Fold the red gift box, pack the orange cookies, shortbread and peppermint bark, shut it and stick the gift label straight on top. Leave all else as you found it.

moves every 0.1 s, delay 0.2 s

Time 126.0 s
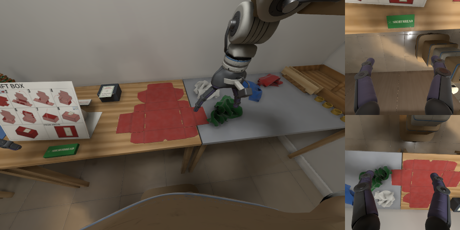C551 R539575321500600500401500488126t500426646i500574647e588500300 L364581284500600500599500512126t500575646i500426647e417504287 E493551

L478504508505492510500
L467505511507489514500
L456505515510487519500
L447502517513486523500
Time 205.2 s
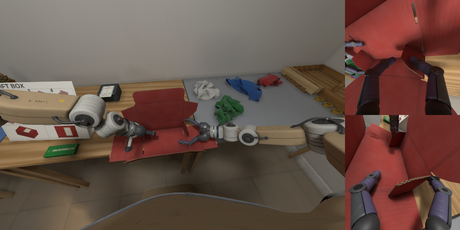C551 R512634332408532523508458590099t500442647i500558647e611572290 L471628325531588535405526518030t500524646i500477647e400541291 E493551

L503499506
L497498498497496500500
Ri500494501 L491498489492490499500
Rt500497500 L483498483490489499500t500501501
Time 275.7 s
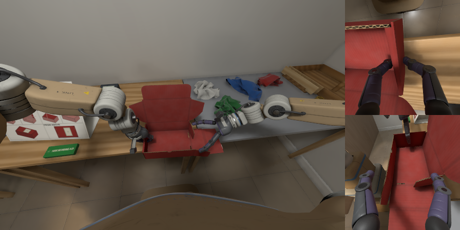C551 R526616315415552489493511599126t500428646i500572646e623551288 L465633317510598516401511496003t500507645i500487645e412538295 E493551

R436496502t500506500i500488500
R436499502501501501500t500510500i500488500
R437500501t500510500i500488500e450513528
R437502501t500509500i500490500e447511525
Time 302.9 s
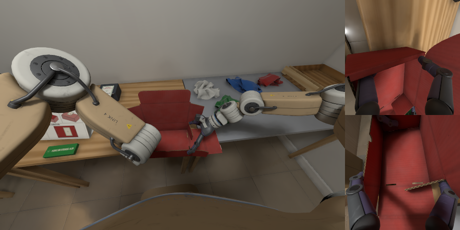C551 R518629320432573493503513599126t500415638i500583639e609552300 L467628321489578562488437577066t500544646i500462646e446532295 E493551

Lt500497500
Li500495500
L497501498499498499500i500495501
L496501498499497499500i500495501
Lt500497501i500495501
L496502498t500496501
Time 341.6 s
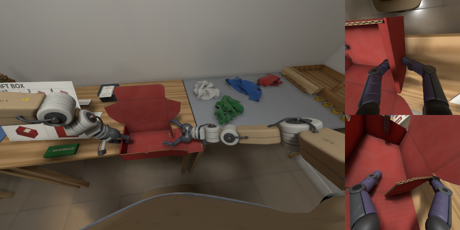C551 R491634331409534524509460591098t500444646i500558647e598578295 L439633316522596518403523494004t500507644i500485646e384534281 E493551

Rt500490499 Li500506498
Rt500489498
Li500505498
R501507498504501498500
R501506497506501498500t500489498
R500506496507501497500t500489498
R500506495507500497500t500489498 Lt500498500
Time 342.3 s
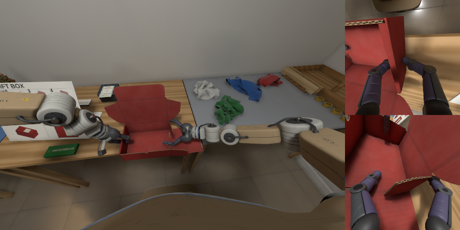C551 R491634331409534524509460591099t500443646i500558647e598578294 L439633316522596518403523494005t500507644i500485646e384534281 E493551

R500506495507500497500
Rt500488498i500499500
hold
hold
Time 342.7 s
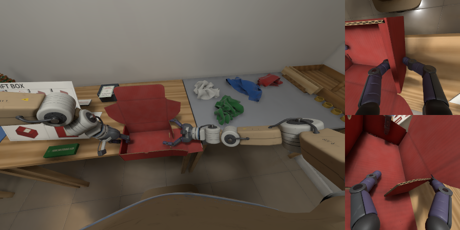C551 R491633330410534526509454589100t500443646i500559646e599579294 L439633316522596518403523494005t500507644i500485646e384534281 E493551

Rt500499500i500493501
Rt500512501i500478501
Rt500522500i500465499
Rt500521499i500465498
Ri500477497
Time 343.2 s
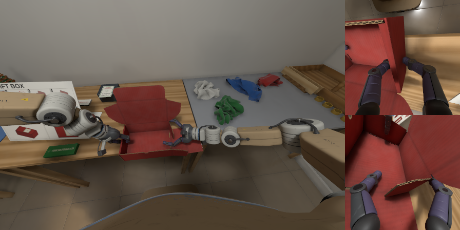C551 R491634330410534526509454588095t500445646i500556647e599579294 L439633316522596518403523494005t500507644i500485646e384534281 E493551

Rt500487500i500518500
Rt500476500i500531499
Rt500474499i500534498
R500499499500500500500t500474498i500514499 L500499499
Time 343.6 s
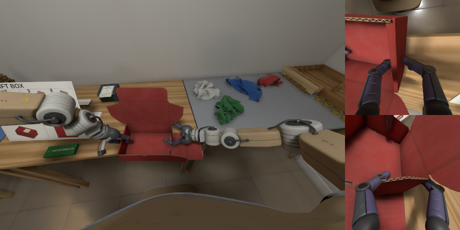C551 R492635329410535528508452587053t500463646i500533646e599579293 L439633315522596518403523494005t500507644i500485646e384534281 E493551

Rt500475497i500501500
Rt500477496i500494501
Rt500479496
hold
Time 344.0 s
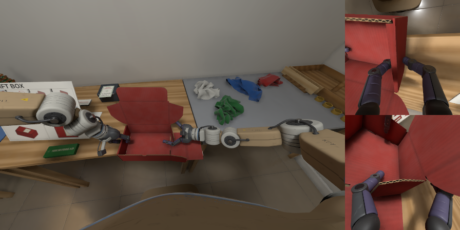C551 R491634330410533528509452587095t500448647i500560646e599579293 L439633315522596518403523494005t500507644i500485646e384534281 E493551

Rt500480496
R501507494501499498500
R502511492502498498500
R503513491
R503513492501499497500
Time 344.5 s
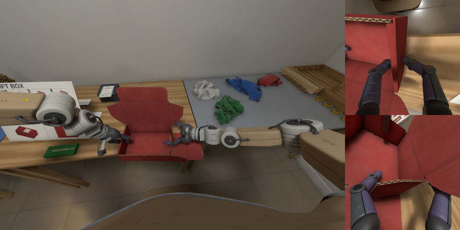C551 R491633331410533528510452587095t500445646i500556647e599579293 L439633315522596518403523494005t500507644i500485646e384534281 E493551

Rt500477495
Rt500476495
Rt500475495
R502510495t500474495
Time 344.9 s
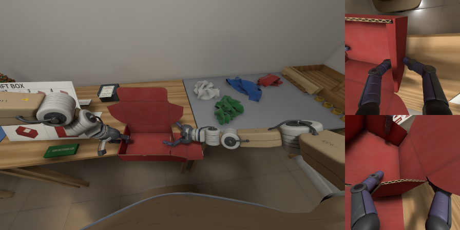C551 R491634330409532528510452587091t500448646i500556647e599580293 L439633316522596518403523494005t500507644i500485646e384534281 E493551

R502509495t500473494
R502508496502498497500t500472494
R502508498502497497500
R501509500501496497500t500472493
R500509502501495497500
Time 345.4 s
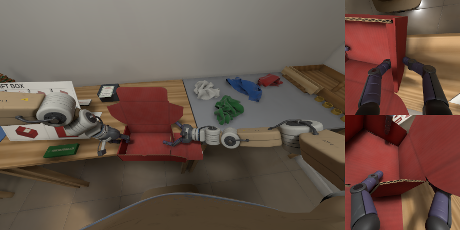C551 R491633330409532527509451587093t500447646i500556647e599580293 L439633315522596518403523494005t500507644i500485646e384534281 E493551

R500510504501495496500t500474493
R500510506502494496500
R500510509502494497500t500475494
R500510509503494497500
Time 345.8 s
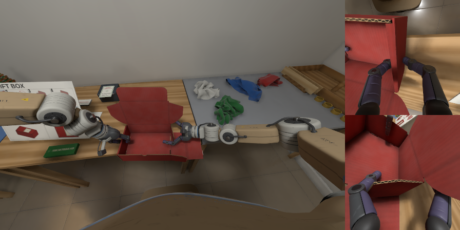C551 R490633332408532522504452588097t500442645i500556647e597579295 L439633316522596518403523494005t500507644i500485646e384534282 E493551

R500510508503495496500t500477495
R500510505503496496500
R501510504503497497500
Rt500478496
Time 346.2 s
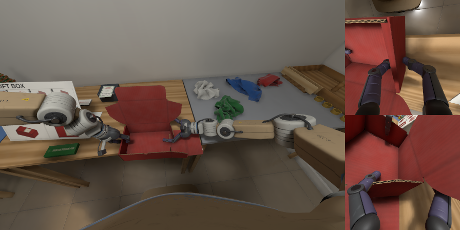C551 R489633335407532517500453588097t500442645i500556647e594577298 L439633316522596518403523494005t500507644i500485646e384534282 E493551

Rt500479496
hold
R501510500t500478496i500502500
R501505500t500477495
R501497500
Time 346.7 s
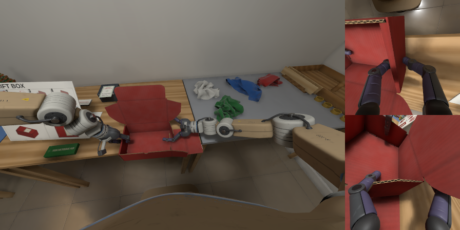C551 R489633336407532516499453588097t500442645i500556647e593577298 L439633316522596518403523494005t500507644i500485646e384534282 E493551

R505498494495496496500
R512505485481494495500t500483496
R516511479474495495500t500491497e502490505
R514511479477497496500t500499500
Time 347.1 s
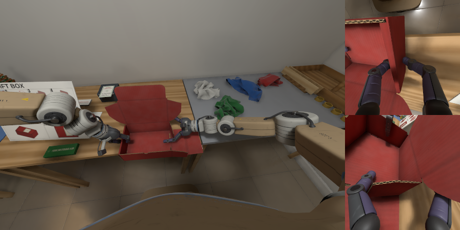C551 R491632334407536512496459591113t500428644i500558647e595575298 L439633316522596518403523494005t500507644i500485646e384534281 E493551

R508508485487499498500t500511503
R504507489496499499500t500517504
R502507494504499500500t500516503
R501508497509500501500t500508503i500493501
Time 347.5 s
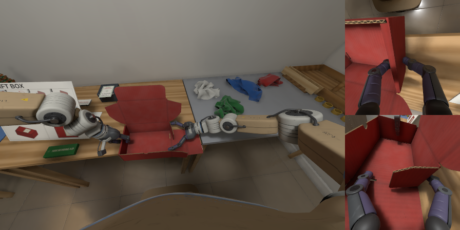C551 R495637327409541499492485598114t500428644i500558647e596574298 L439633315522596518403523494006t500507644i500485646e384534281 E493551

R501510499510501500500t500518504i500474501
R501510501t500529504i500458497
Rt500533501i500458493
R500506503504501499500t500528501i500473495
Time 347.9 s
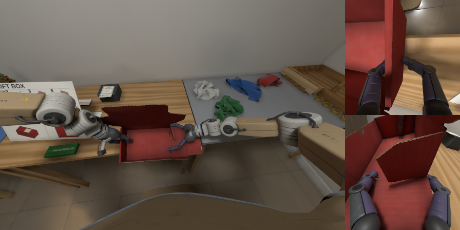C551 R495638326408539500491478597095t500435646i500546648e596575298 L438633316522596518403523494005t500507644i500485646e384534282 E493551

Rt500525500i500490499
Rt500518500i500500501
R500507502t500515501i500502502
R501507504t500508501i500510502
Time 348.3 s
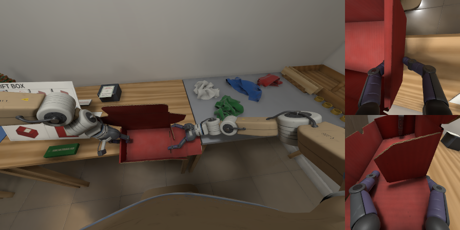C551 R495638326408539499490479597076t500440646i500532645e596575298 L439633316522596518403523494005t500507644i500485646e384534282 E493551

R501507505t500501501i500519501
Rt500499501i500520500
R501506505i500519499 L500500501
R501505504t500503501i500509499 L500502503
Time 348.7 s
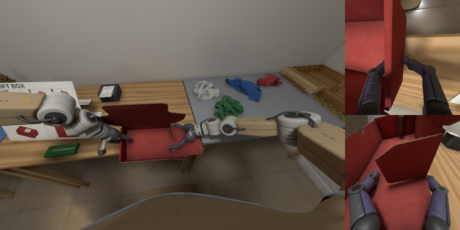C551 R495638327408539500491479597093t500438645i500548647e596575298 L439633316522596518403523494006t500507644i500485646e384534282 E493551

R501504504t500505501i500503500 L500504504
R501503504t500508501i500499500 L499505505
R501502505t500510501 L500506505
R501502505t500512502 L500506504
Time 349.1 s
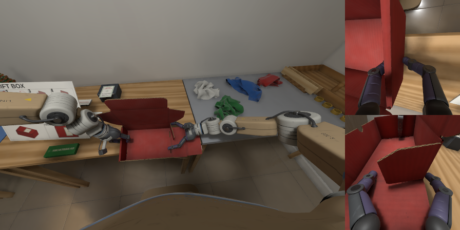C551 R495638327408539500491479597110t500434645i500560647e596575298 L439634317522596518403523494005t500507644i500485646e384535282 E493551

R501501506t500514502 L500506503
R502500508t500516503 L500505503
R501497510t500517503 L500504502
R501495510t500514502
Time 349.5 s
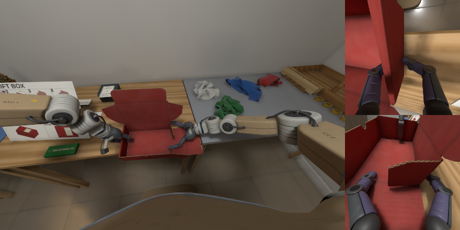C551 R495637328408539500491479597108t500435644i500559647e596574299 L438637319522596518403523494006t500507645i500485646e385536283 E493551

R499493509
R499492508t500496500
R499495506t500491499
Rt500491499
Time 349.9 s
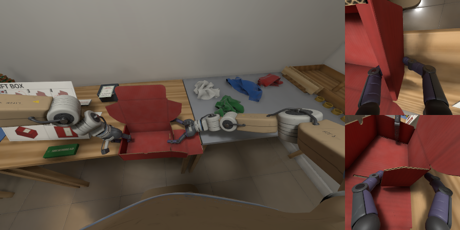C551 R495635331408540502491475597092t500451647i500559647e596573299 L438638318522596518403523494006t500508645i500485646e386537282 E493551

hold
hold
hold
hold
hold
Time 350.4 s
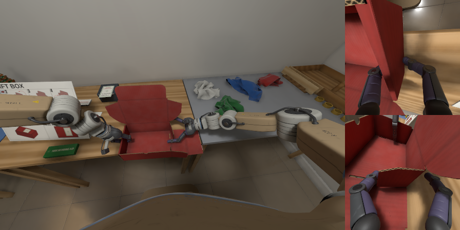C551 R495635333408540502491475596102t500441646i500559647e595573299 L438638318522596518403523494006t500508645i500485646e386537282 E493551

L501498499
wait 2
R502497499t500501500i500499500 L501499499
R511492496t500514500i500488500
R522488492t500513500
R532486484t500510500i500488500e531486491
R534485477502498499500i500488500e534482489
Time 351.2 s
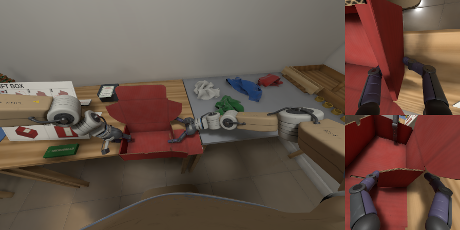C551 R496634332408540502491475596096t500444646i500557647e597572299 L439638318522596518403523494006t500508645i500485646e386537282 E493551

R526482474511490492500t500502500i500488500
R514480476521481484500t500504500i500488500
R505480482528476478500t500507500i500488500
R500482487529474477500t500508500i500488500
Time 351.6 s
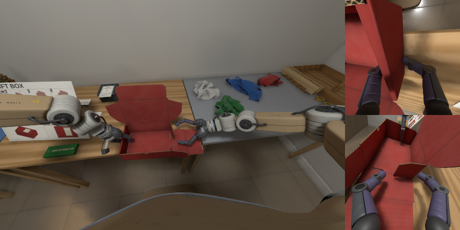C551 R508628325410544501486469594071t500454646i500541647e610564295 L439637318522596518403523494006t500508645i500485646e385537282 E493551

R497484492529474477500t500511500i500488500
R496485496529475476500t500512500i500490500e467458525
R495486499529475476500t500512500i500495500e460458524
R494487500529475476500t500509500i500499500e453459521
